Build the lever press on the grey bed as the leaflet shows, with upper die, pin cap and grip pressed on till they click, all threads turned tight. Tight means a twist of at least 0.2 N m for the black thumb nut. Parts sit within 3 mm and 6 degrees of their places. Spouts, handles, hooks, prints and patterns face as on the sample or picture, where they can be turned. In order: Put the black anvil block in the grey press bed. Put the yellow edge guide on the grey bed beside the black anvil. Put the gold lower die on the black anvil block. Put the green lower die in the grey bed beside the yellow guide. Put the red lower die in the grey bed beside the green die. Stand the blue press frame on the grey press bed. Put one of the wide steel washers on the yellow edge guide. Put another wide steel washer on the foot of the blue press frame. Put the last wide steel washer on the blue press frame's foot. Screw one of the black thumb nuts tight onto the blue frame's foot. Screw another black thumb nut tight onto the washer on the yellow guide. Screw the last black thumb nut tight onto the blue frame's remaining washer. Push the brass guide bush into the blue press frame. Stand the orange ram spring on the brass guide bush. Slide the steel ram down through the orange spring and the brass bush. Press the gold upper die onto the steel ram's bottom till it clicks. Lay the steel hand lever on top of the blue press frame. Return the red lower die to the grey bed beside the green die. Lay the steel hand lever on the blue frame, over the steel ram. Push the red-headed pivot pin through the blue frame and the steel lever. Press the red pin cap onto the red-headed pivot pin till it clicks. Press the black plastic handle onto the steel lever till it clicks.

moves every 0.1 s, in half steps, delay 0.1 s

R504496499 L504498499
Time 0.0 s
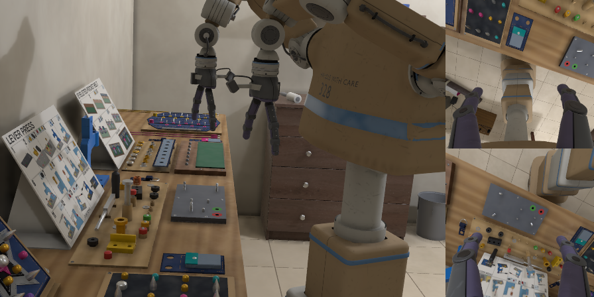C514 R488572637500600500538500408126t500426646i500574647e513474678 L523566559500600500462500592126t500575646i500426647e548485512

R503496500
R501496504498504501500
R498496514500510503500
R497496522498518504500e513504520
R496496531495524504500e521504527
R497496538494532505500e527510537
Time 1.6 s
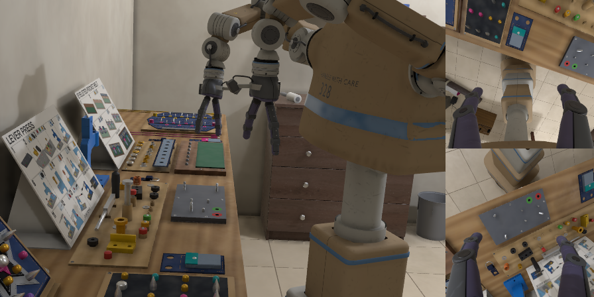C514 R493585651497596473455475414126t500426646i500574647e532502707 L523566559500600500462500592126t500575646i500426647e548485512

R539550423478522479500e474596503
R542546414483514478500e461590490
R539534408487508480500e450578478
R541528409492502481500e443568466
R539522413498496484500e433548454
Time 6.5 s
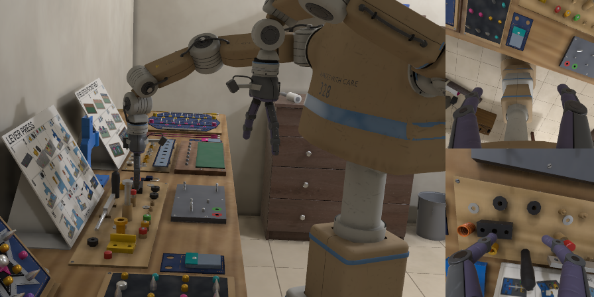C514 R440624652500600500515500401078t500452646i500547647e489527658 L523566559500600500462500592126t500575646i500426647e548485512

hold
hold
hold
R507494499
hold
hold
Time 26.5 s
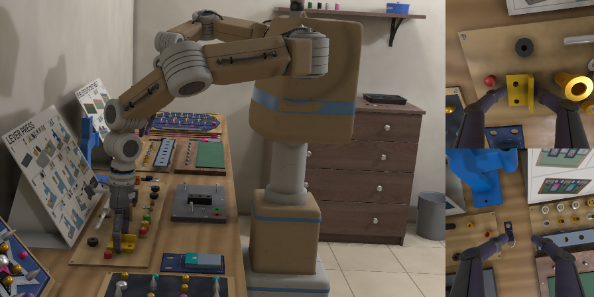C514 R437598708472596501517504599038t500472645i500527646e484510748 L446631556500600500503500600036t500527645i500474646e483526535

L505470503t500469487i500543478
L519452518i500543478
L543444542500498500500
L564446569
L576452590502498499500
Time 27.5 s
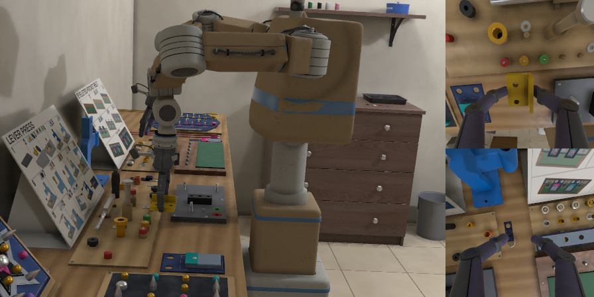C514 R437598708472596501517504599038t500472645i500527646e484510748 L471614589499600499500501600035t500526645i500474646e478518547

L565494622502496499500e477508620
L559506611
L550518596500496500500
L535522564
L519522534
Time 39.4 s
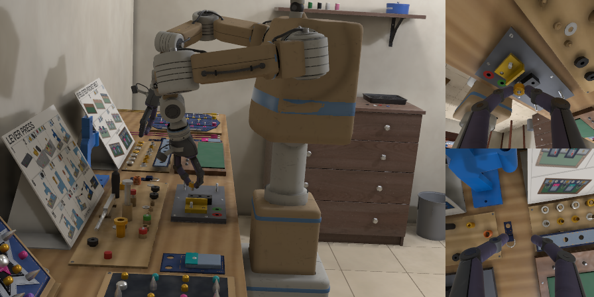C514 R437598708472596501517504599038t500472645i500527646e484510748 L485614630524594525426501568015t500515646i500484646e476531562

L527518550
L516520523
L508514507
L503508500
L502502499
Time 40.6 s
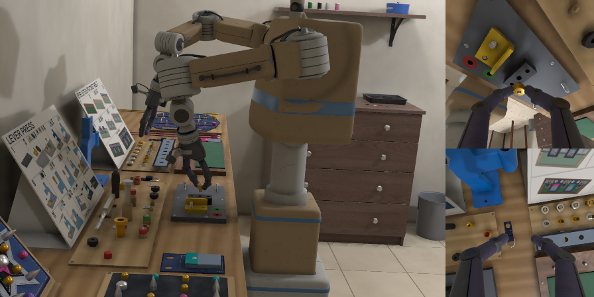C514 R437598708472596501516504599038t500472645i500527646e484510748 L488619637524594525427501569015t500515646i500484646e477534570

L500496497
hold
L502498496
hold
L503498498
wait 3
L502500499
L502504499
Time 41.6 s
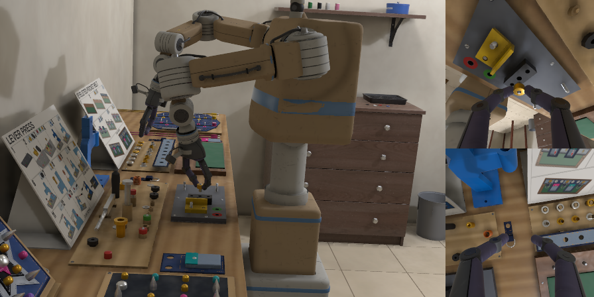C514 R437598708472596501516504599038t500472645i500527646e484510748 L488619637524594525427501569015t500515646i500484646e477534570

L502508499498500501500
L503510498
L503510498
L503510498
L502510499
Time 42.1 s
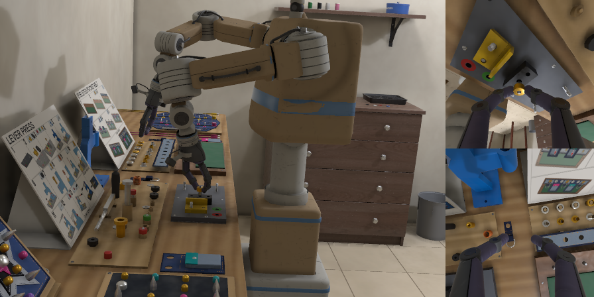C514 R437598708472596501516504599038t500472645i500527646e484510748 L488621637524594524427501569015t500515646i500484646e477536570

L502510499
L502508499
L503506498
L503504498
L503502498
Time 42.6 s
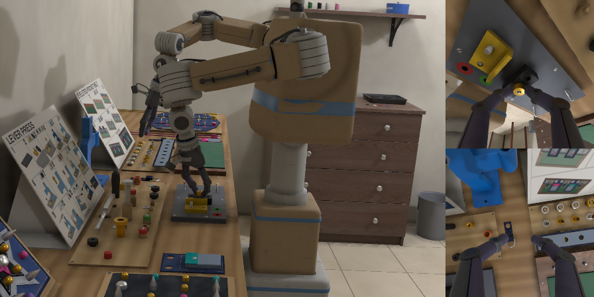C514 R437598708472596501516504599038t500472645i500527646e484510748 L488624637524594524427501569015t500515646i500484646e477537571

L502498499
L503498498
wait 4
Lt500486494
Lt500493498i500512496
L503496498t500501500i500500501
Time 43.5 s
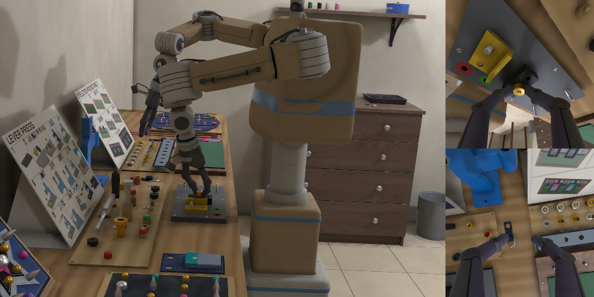C514 R437598708472596501516504599038t500472645i500527646e484510748 L488624637524594524427501569015t500515646i500483646e477537571

Lt500502500i500498500
Lt500504500i500496500
Li500496499
Lt500503500
Lt500503500
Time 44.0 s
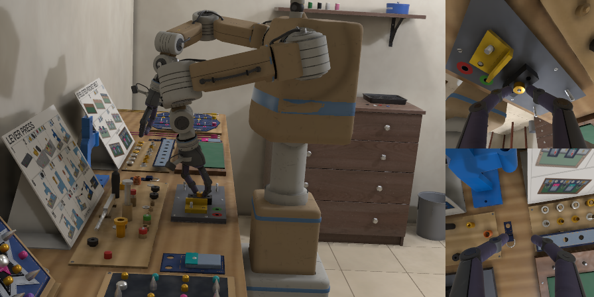C514 R437598708472596501516504599038t500472645i500527646e484510748 L488624637524594524427501569025t500520646i500479646e477537571

Li500499500
L502488499t500502500
L500472497
L492464483
L477466465
L462478433499494498500
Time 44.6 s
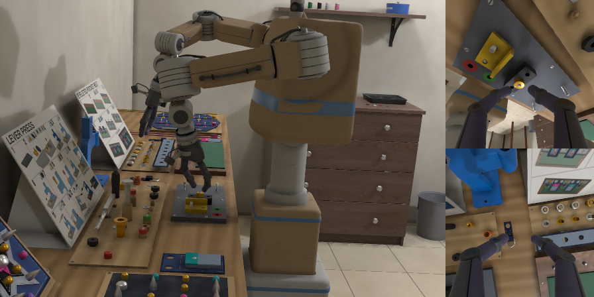C514 R437598709472596501516504599038t500472645i500527646e484510748 L486618634523594524427501569028t500522646i500478646e476533567

L450494404499484498500
L446506382500464500500
L446512377500444500500
L444512381500434500500
L436510393501434502500
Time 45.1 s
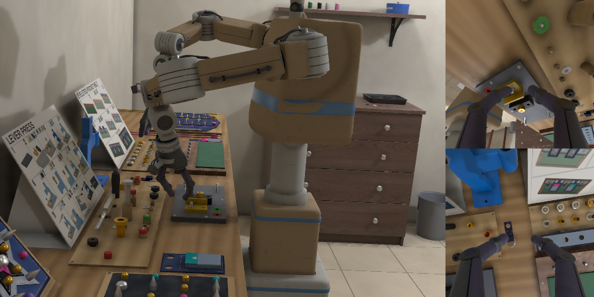C514 R437598708472596501516504599038t500472645i500527646e484510749 L471619607514594531408501539028t500522646i500478646e482533540

L431504425501448502500
L432498462501468502500
L446500489500484500500
L468508502
L488510504
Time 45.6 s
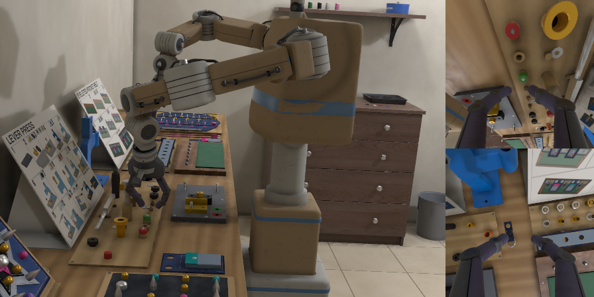C514 R437598708472596501517504599038t500472645i500527646e484510749 L457621596505594534401501513028t500522646i500478646e485533533

L500506503
hold
L503498500
hold
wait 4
L503498500
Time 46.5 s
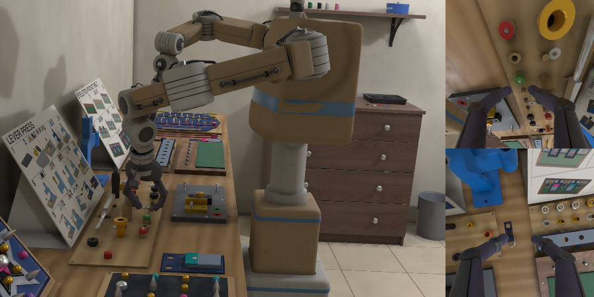C514 R437598708472596501516504599038t500472645i500527646e484510749 L456622597505594534401501513028t500522646i500478646e485534535

hold
hold
L503496500
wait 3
L502516499
L502532499500500503500
L502534499
L502524499
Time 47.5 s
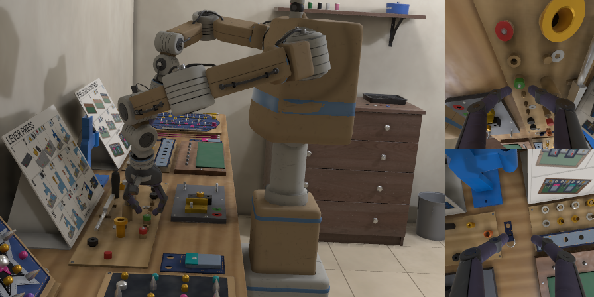C514 R437598708472596501516504599038t500472645i500527646e484510749 L456627597504594534401500513028t500522646i500478646e485537536

L503512500
hold
hold
hold
Lt500490500i500510500
L503498498t500496499i500505499
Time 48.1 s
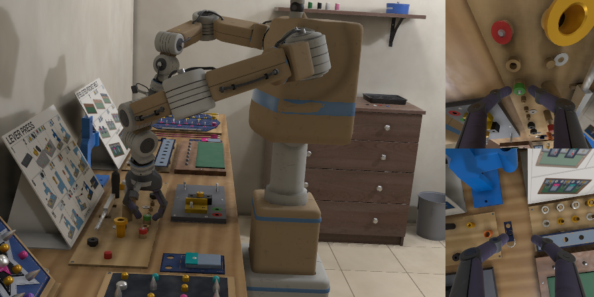C514 R437598708472596501516504599038t500472645i500527646e484510749 L456629597504594534401500513025t500521646i500480646e485538537

Lt500497500i500503500
Lt500497499i500504499
Lt500490497i500513496
Lt500484494i500521491
L503488500t500484493i500523490
L503474500t500484493
L510462497500502500500i500523490
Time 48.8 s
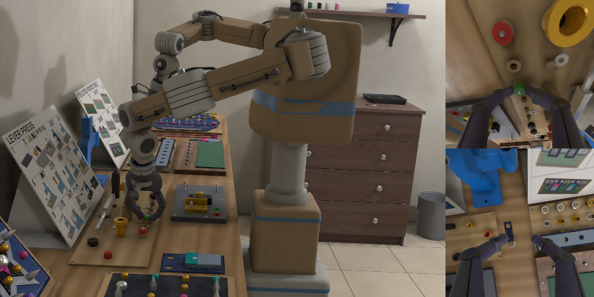C514 R437598708472596501516504599038t500472645i500527646e484510749 L456629597504594534401500513015t500516645i500484646e485538536

L528460493500506500500
L554462498501514502500e507476474
L585466504500524503500
L603470521500534503500
L611476540500542503500
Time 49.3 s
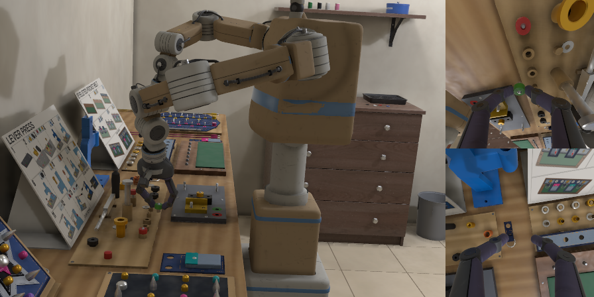C514 R437598708472596501516504599038t500472645i500527646e484510749 L468619597506594533403498525015t500515645i500484646e487532530

L605482560500546500500
L601488573500550497500
L589494580499546496500
L576502583499540496500
L561512574499530496500
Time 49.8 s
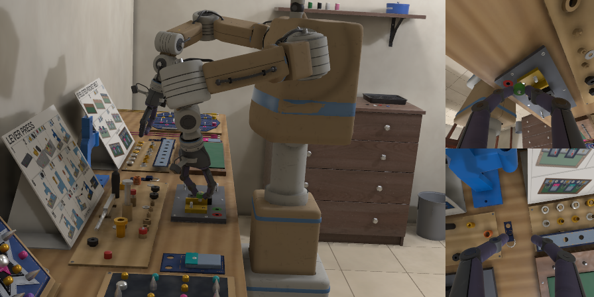C514 R437598708472596501517504599038t500472645i500527646e484510748 L493616614519594528421498561015t500515645i500484646e480535547

L541524559
L524528537
L511524514500500500500
L504516502
L502508499
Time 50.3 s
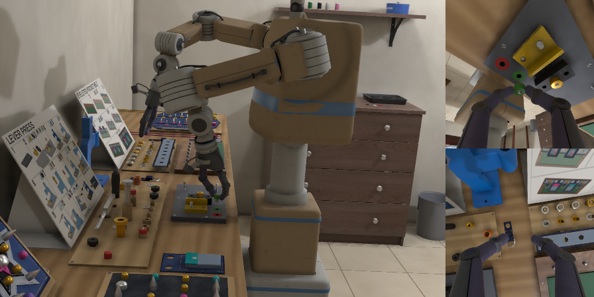C514 R437598708472596501516504599038t500472645i500527646e484510748 L501623625523594525427500569015t500515645i500484646e479541558

L502502499
hold
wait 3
L502498496
hold
hold
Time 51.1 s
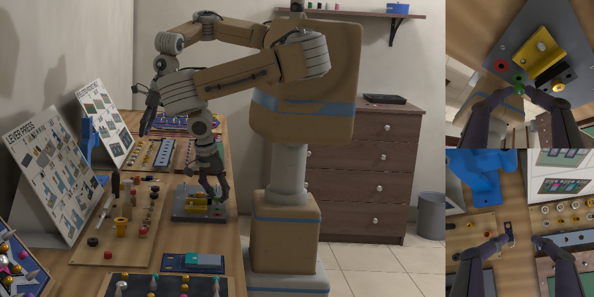C514 R437598708472596501517504599038t500472645i500527646e484510749 L501624625523594525427500568015t500515645i500484646e479541557

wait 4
L502500499
L502504499
L503508500
L503510500499500498500
L502510499
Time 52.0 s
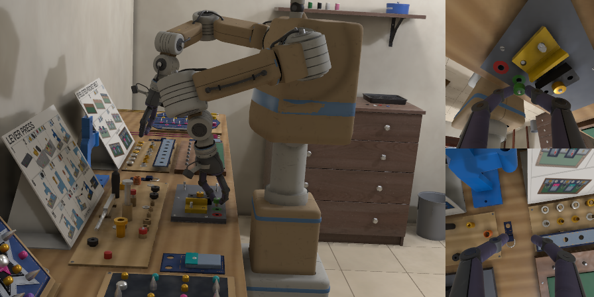C514 R437598708472596501516504599038t500472645i500527646e484510748 L501625625523594525427500568015t500515645i500484646e479542558

L503510498
L503510498
L503510498
L502508499
L502506499
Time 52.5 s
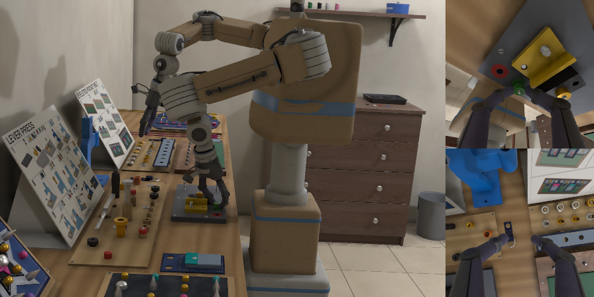C514 R437598708472596501516504599038t500472645i500527646e484510748 L501628625524594524427501568015t500515645i500484646e480544558

L502504499
hold
hold
L502498499
hold
hold
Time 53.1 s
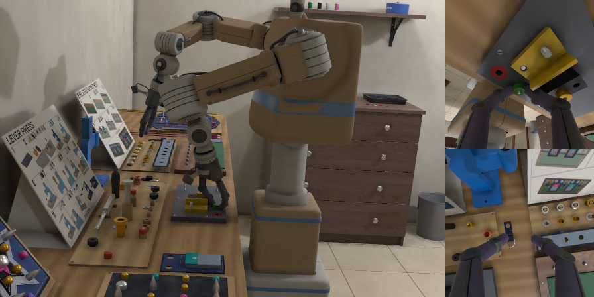C514 R437598708472596501517504599038t500472645i500527646e484510748 L501629626524594524427501568015t500515645i500484646e480544559

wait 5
Lt500490496i500517493
Lt500497499i500505498
L503500498t500501500i500499500
Lt500503500i500497500
Lt500504500i500496500
Li500497500
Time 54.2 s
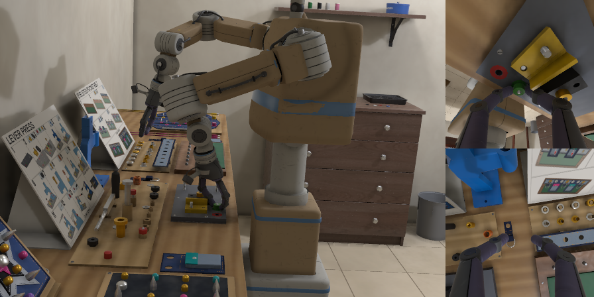C514 R437598708472596501516504599038t500472645i500527646e484510748 L501629626524594524427501568020t500517645i500481646e480544559

Lt500503500
Lt500503500i500498500
L503496498
L502480496500502503500t500503501i500497501
L499462493i500499501
L492446481498506504500t500501501
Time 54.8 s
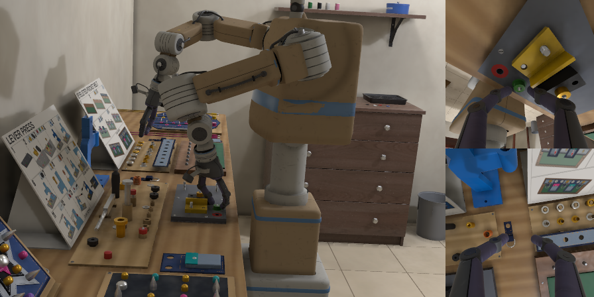C514 R437598708472596501516504599038t500472645i500527646e484510748 L501625625523594524428500569027t500522645i500478646e479542558

L482440464496510508500
L459444435493516513500
L441458412491520517500
L425472399488524520500
L417484398486528521500t500501500
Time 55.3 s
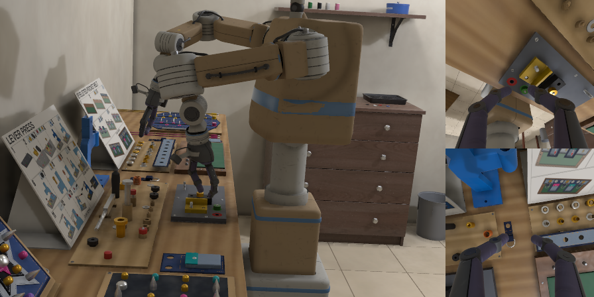C514 R437598708472596501516504599038t500472645i500527646e484510748 L488614608514598515439496579027t500522646i500478647e479529547

L415496404485528520500
L412502404484528518500
L410510405485528517500
L414516413489524511500
L426522426493514508500
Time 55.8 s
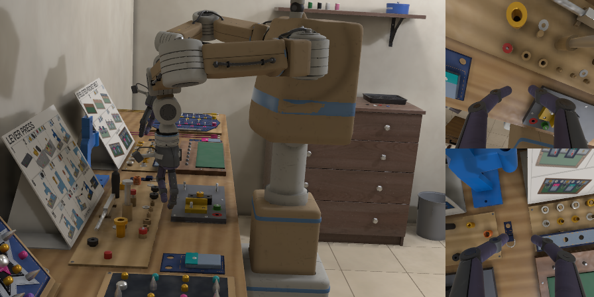C514 R437598708472596501516504599038t500472645i500527646e484510749 L468615586503600502458499591028t500523646i500478647e481523539

L440526440
L468524466
L485520484
L496512495
hold
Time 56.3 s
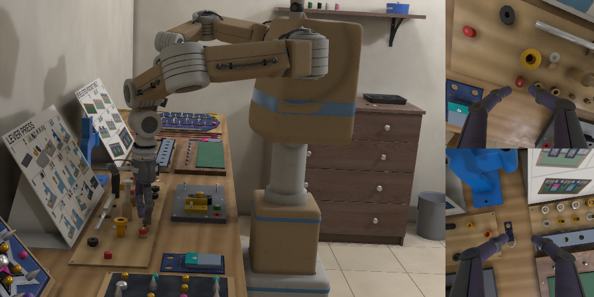C514 R437598708472596501516504599038t500472645i500527646e484510749 L456622575501600501462500592028t500523646i500478647e482525536

hold
L503498500
hold
hold
L503498500
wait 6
L503514500
L501530502498500501500
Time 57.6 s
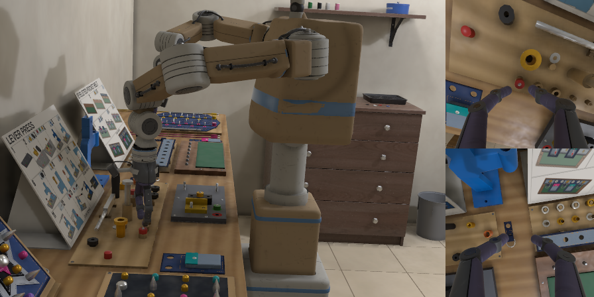C514 R437598708472596501516504599038t500472645i500527646e484510749 L456623575500600500461500592028t500523646i500478647e482526536

L503534500
L503524500
L503512498
L502504499
hold
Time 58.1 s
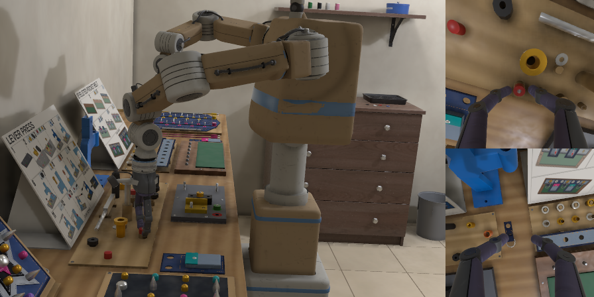C514 R437598708472596501516504599038t500472645i500527646e484510749 L456629575500600500462500592028t500523646i500478647e482530538

hold
R488488491501498502500t500493500i500507500 L503496500t500494500i500505500
R468476482501496504500t500492500i500508500 Lt500489500
R442460469502494509500 Lt500493500i500505500
R423448461503492513500 Lt500495500i500506500
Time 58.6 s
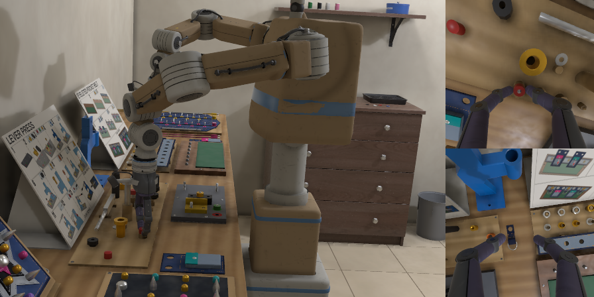C514 R431595705469595501514504599051t500465645i500534646e482508745 L456629575500600500462500592018t500516646i500481647e482530538

R409438452504488518500 Lt500496498i500510496
R405436447503486520500 Lt500490495i500519492
R406436449505486519500 Lt500484492i500525488
R409436452505486519500 L504496499i500523489
R422446459504490515500 L503482500t500484493i500524489e497486502
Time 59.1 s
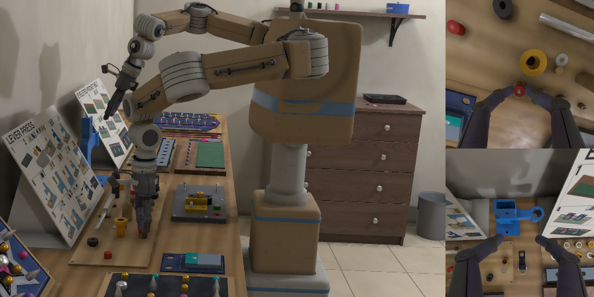C514 R406579692455590500502501600053t500465645i500535646e476503728 L456629575500600500462500592015t500515646i500484646e482530538

R437456468503492513500 L504468502500502500500e496476501
R457468478 L513468510500506500500
R474480487501498507500 L527478522500510500500
R491488495 L549488543500522500500
L570494562499534498500
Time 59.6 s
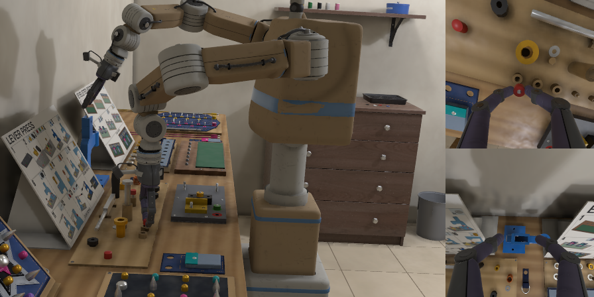C514 R395572687450586499498500600054t500465645i500535646e474501718 L461624579499600500469500595015t500515646i500484646e482526538

R504498502500500500500 L585492578499546498500
L591486583500552500500
L595482585500558500500
L597480584499560498500e478492589
L596482580500558497500e482480603
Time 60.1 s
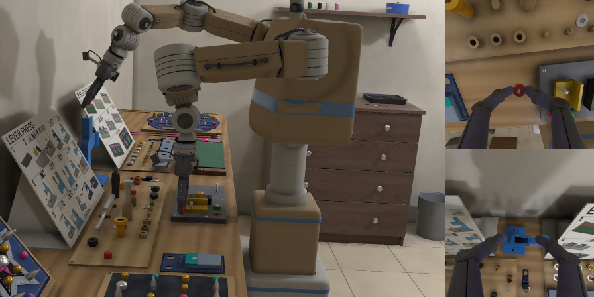C514 R395572687450587499498500600054t500465645i500535646e474501718 L484621600499600499516501599015t500515646i500484646e476526555

L590486572502550499500e491484601
L580498559502540499500
L560510544500528500500
L538518526500518500500
L520516512502508499500
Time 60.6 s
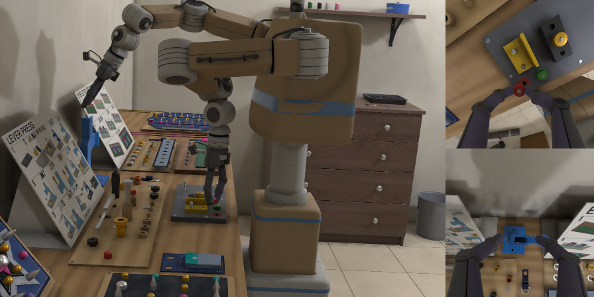C514 R395572687450587499498500600054t500465645i500535646e474501718 L501622614499600499546501589015t500515646i500484646e476527576

L507510502502504499500
L504504499
hold
hold
hold
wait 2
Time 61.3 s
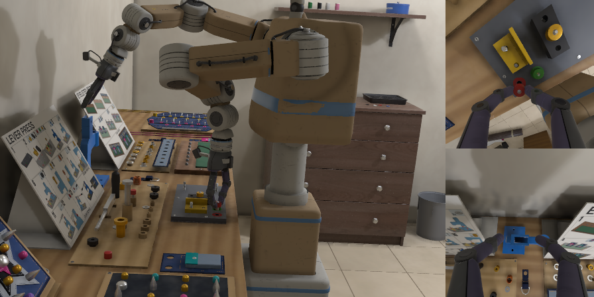C514 R395572687450587499498500600054t500465645i500535646e474501718 L501623615500600500548500588015t500515646i500484646e476529576

R506498501
hold
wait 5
L502500499
L502504499499500498500
L504508499
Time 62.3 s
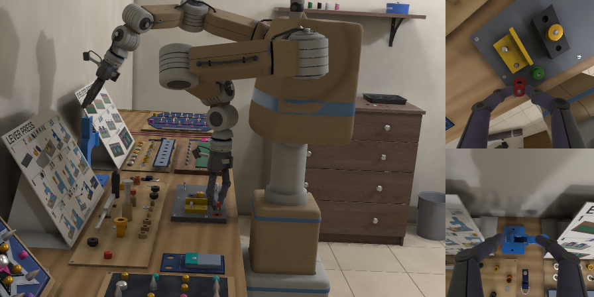C514 R395572687450587499498500600054t500465645i500535646e474501718 L501624615500600500548500588015t500515646i500484646e476529576

L504508499497500500500
L503508498
L502508499
L502508499
L503508500
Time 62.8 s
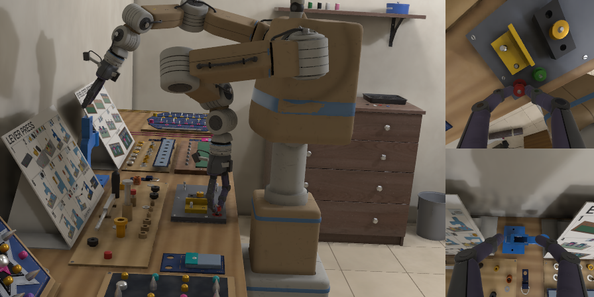C514 R395572687450587499498500600054t500465645i500535646e474501718 L501627615501600498548501588015t500515646i500484646e477531577

L502508499
L502508499
L502506499
L504504499
L504502499
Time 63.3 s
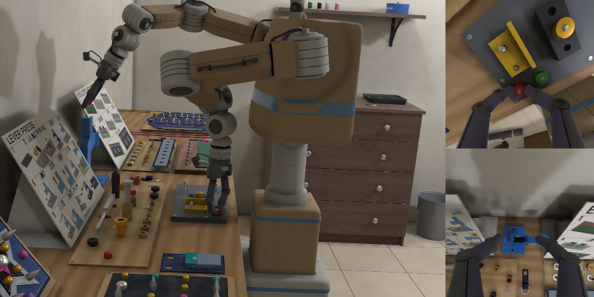C514 R395572687450587499498500600054t500465645i500535646e474501718 L501629615500600498548501588015t500515646i500484646e477533577

hold
hold
L502498499
hold
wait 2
R504512499 Lt500490496i500515494
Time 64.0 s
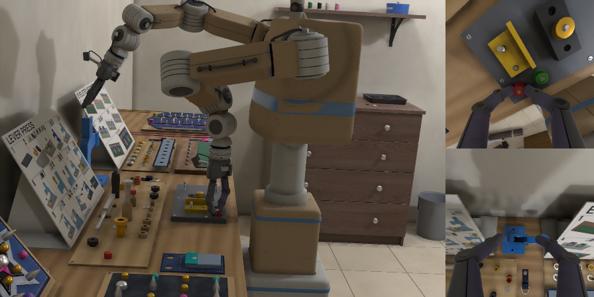C514 R395572687450587499498500600054t500465645i500535646e474501718 L501629615500600499548501588015t500515645i500484646e477533577

R503526500 L503498498t500498499i500503499
R503528500 L503486498t500502500i500498500
R504520502 L503474498t500504500i500497500
R504510499 L499464493500498500500t500504500i500496500
R504502499 L492460483500494500500
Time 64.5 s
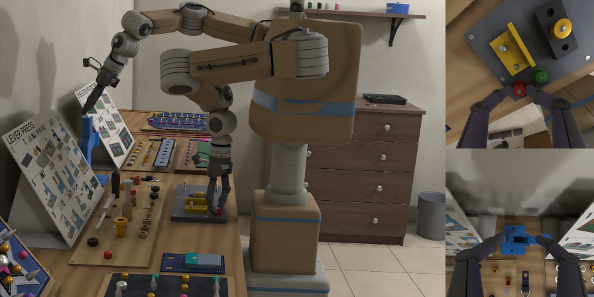C514 R395578688450587499498500600054t500465645i500535646e474505719 L501626615500600499548501588021t500518646i500481646e476530577

L483456465500490500500t500503500
L476452453500486500500
L473454450500486500500
L475460456500488500500
R504498499 L484470467500492500500
